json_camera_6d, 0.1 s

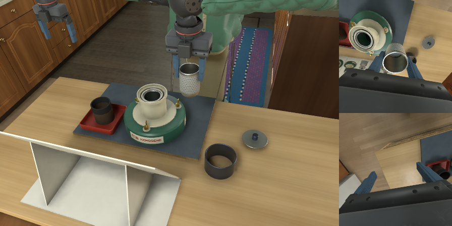R -411 -287 987, 6 73 68, 94 19 -29, 110. L 56 -108 730, 7 73 68, 94 19 -29, 57. Camera 663, -6 -73 -68
{"right": {"position": [-0.411, -0.287, 0.987], "rotation": [0.337, -0.660, 0.672, 0.939, 0.189, -0.286], "gripper": 0.110}, "left": {"position": [0.056, -0.108, 0.730], "rotation": [0.338, -0.660, 0.671, 0.939, 0.185, -0.290], "gripper": 0.057}}

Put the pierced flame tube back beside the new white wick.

{"right": {"position": [-0.412, -0.287, 0.987], "rotation": [0.336, -0.660, 0.672, 0.940, 0.187, -0.287], "gripper": 0.110}, "left": {"position": [0.008, -0.116, 0.743], "rotation": [0.338, -0.658, 0.673, 0.939, 0.188, -0.288], "gripper": 0.047}}
